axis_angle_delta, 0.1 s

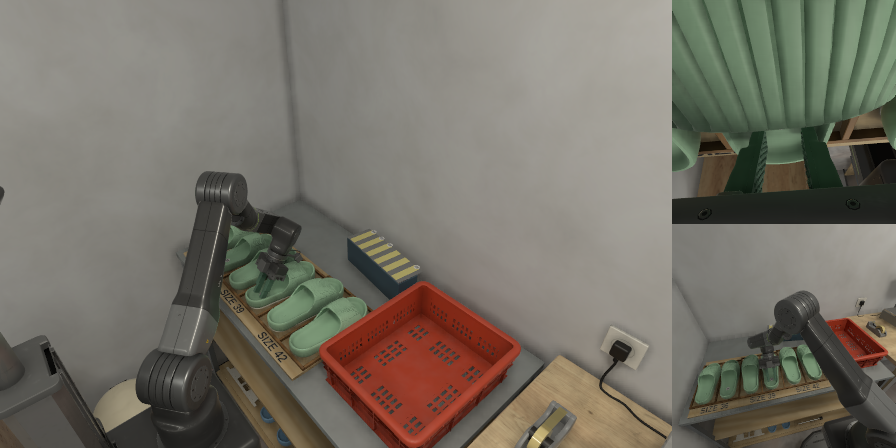R 431 316 48, -58 0 -82, 0 -100 0, 28. Base. Camera -20 -688 1034, 51 65 -56, 78 -63 -3

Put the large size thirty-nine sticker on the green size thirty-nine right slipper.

position: 0.0 0.0 0.3; rotation: 0.03 -1.00 0.00 3.5; gripper: 3.3
base: 0.0 0.0 0.0
